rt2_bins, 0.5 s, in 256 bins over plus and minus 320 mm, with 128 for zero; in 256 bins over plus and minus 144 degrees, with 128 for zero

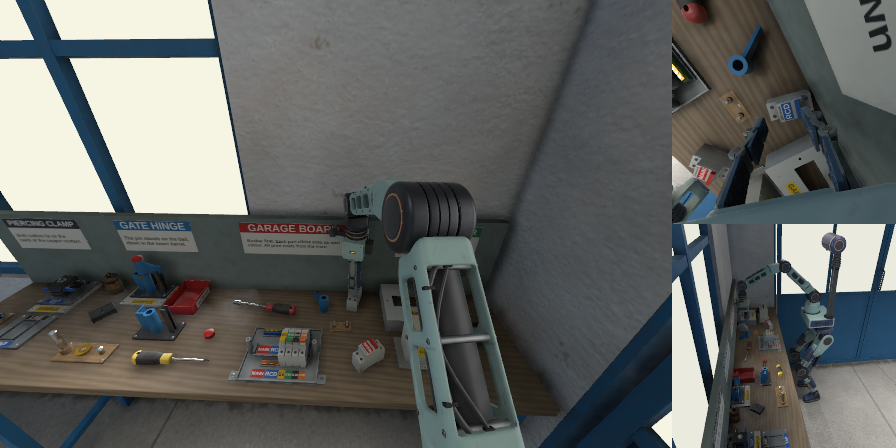R 623 60 969, 3 -2 -100, 95 -31 3, 55. Base. Camera 11 133 1505, 89 -2 -47, -2 -100 0

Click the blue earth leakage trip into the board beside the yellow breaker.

0 133 127 116 128 128 128 154 128 128 128
